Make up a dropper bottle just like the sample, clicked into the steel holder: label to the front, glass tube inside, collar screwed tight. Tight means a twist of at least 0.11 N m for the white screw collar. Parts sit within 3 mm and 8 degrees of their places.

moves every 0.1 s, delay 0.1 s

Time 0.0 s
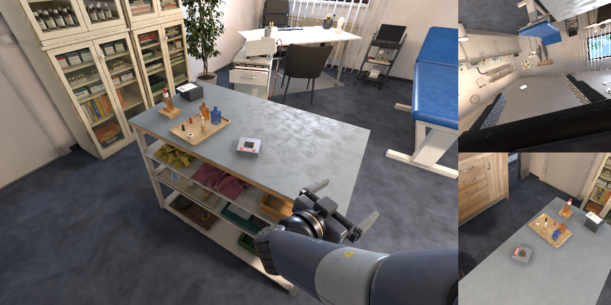C541 R570601330583507556444505583110e542528255

hold
B502502500
B505506500
R500500501 B511511499
B517517499
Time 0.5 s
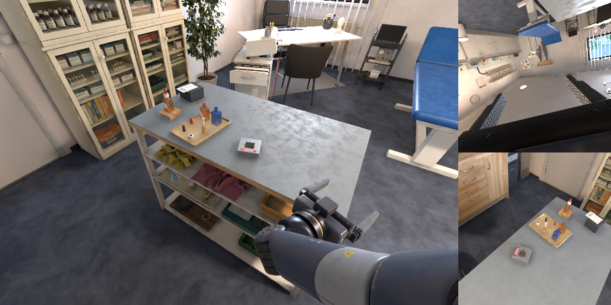C541 R570601330583507556444505583110e542528254

B522523499
B527529498
B532534497
B536538498
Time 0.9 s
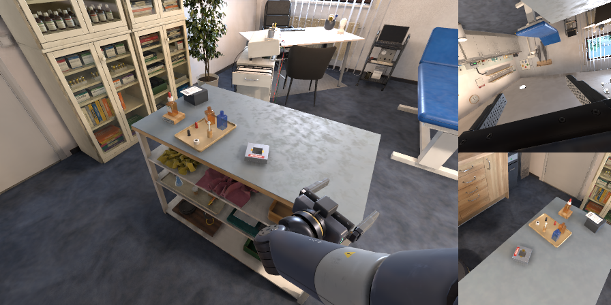C541 R570601330583507556444505583110e544528253

B539541498
B542544497
B544547497
B547550497
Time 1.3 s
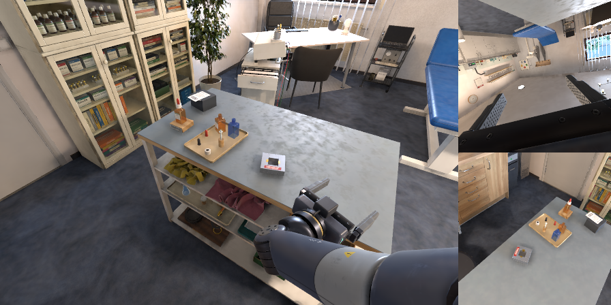C541 R570601330583507556444505583110e544528252

B548550497
B549551497
B549551497
B549552496
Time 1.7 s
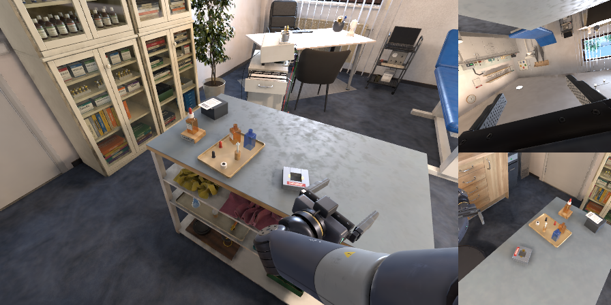C541 R570601330583507556444505583110e545528252

B547550496
B545547497
B542544498
B539541498
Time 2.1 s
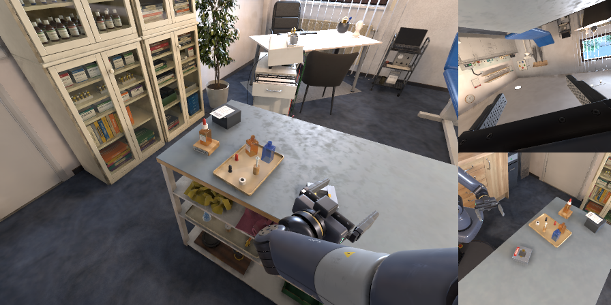C541 R570601330583507556444505583110e544528252

B536538497
B532534498
B527528498
B521522498
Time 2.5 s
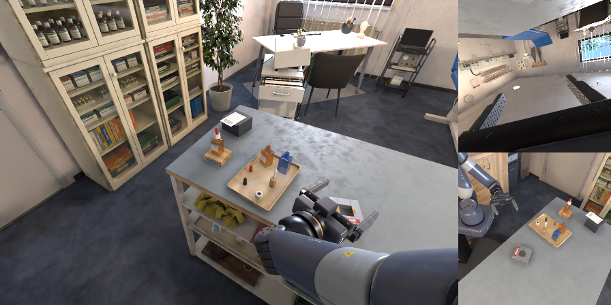C541 R570601330583507556444505583110e544527253

B516518499
B511512500
B506506500
hold
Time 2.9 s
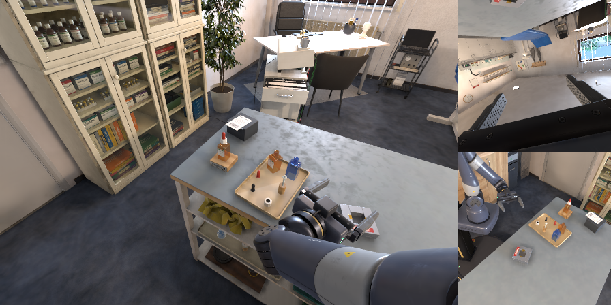C541 R571601330583507556444505583110e543527254

hold
hold
hold
R498501508504503504460
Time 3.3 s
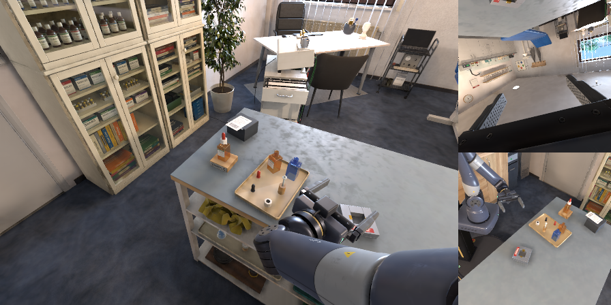C541 R570601330583507556444505583110e542528255

R496501518508506509500
R492502529512509515500
R490504536516512519500
R489505539518514520500
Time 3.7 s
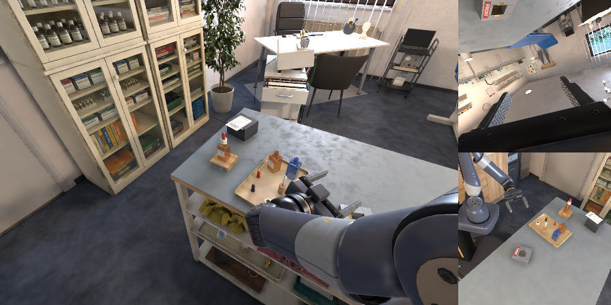C541 R567602342587516546457479588082e537528266

R488505539519515521500
R488506538519515521500
R489506536519516520500
R489507536520516519500
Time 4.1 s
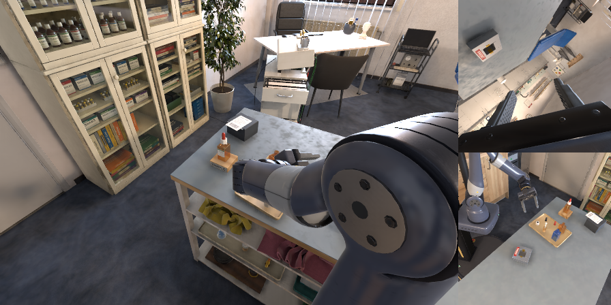C541 R563605356589530534485449585070e533530277

R489508534520517518500
R490508532520517518500
R490509532520517518500
R490510530520518517500
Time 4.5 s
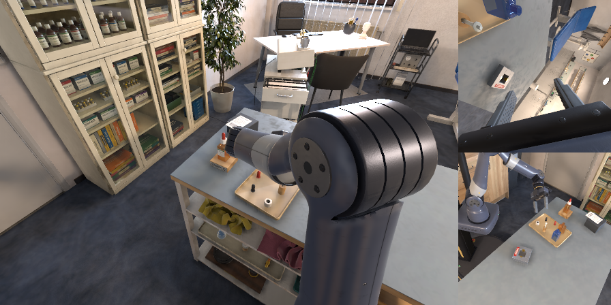C541 R558608371586546522523427565070e529534290

R490510529520519517500
R490510528520519517500
R490511527520520517500
R490512525519520516500
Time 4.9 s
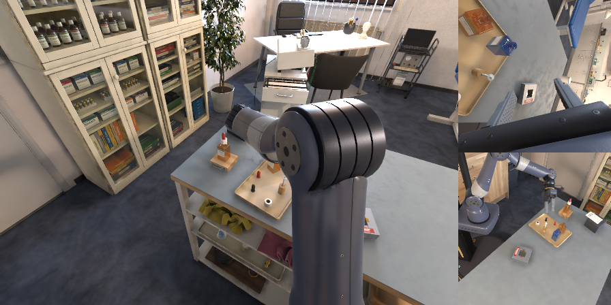C541 R553613384577562514557423530070e528539301

R491512524518520516500
R492513522518520516500
R491514522518521516500
R491514520517522516500
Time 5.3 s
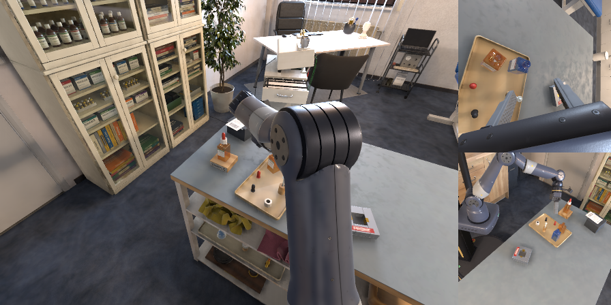C541 R549618395564576511577437488070e528545310

R492514519517522517500
R492515519517522516500
R492516519516523516500
R492516517515523517500
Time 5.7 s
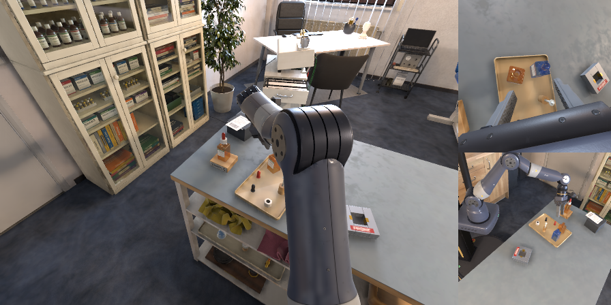C541 R544625404547587513578465449070e530549316

R494514513514522517500
R495512511513520515500
R496511510510517512500
R497507505506510507500
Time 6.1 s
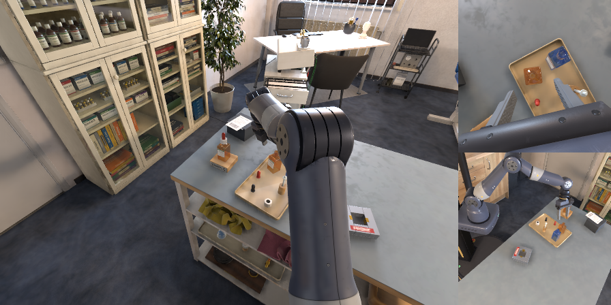C541 R542631410531593518562495422070e532552319

R499502501
hold
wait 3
R501498498
hold
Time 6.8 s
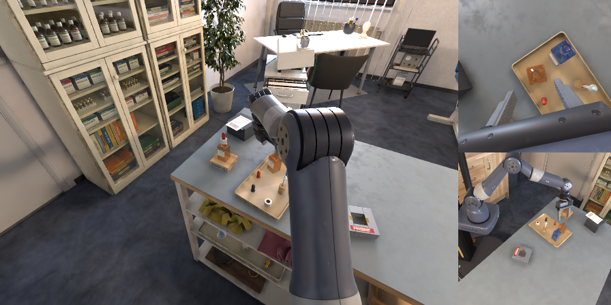C541 R541633411528594520557500418070e533552320

hold
hold
R507507501500501501485
R513515504500503501500
R516521506500504500500
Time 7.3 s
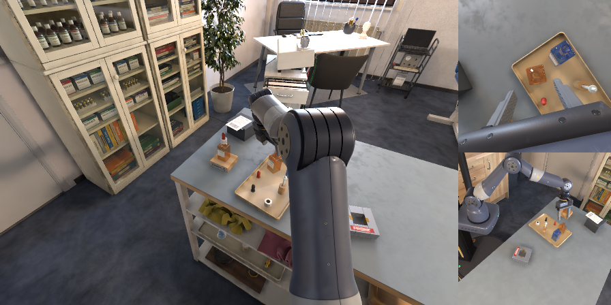C541 R542634412528594519557500418064e534552320

R515523506500504500500
R511524503
R506523500
R502520499
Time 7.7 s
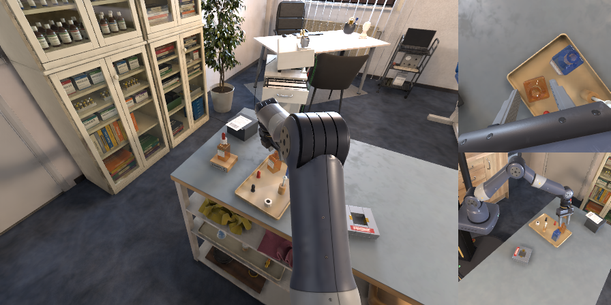C541 R548644414528594517553500415055e536557325

R500518499
R500510499
hold
hold
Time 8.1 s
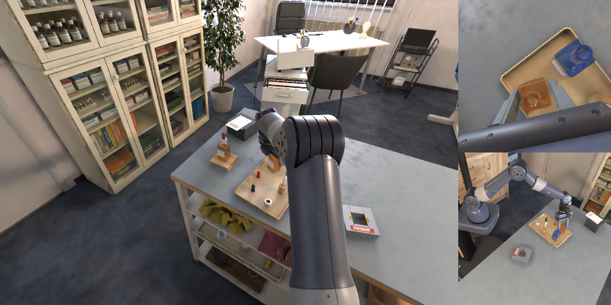C541 R549652414529594518553500415055e536560327

R500499499500500500460
R500500499500500500460
R500500499500500500460
R501499499501500500460
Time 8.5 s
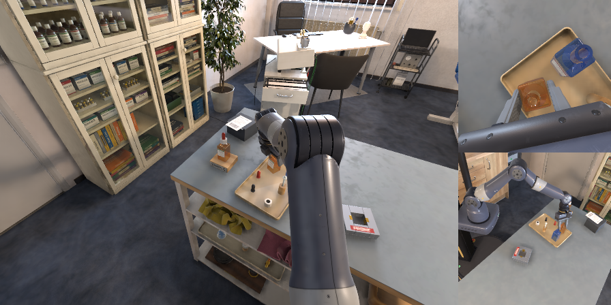C541 R548652414529594518553500415042e536560327

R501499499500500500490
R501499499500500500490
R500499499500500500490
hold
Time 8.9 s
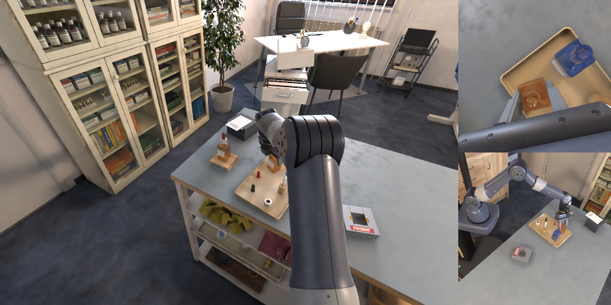C541 R549652414529594518553500415042e536560327

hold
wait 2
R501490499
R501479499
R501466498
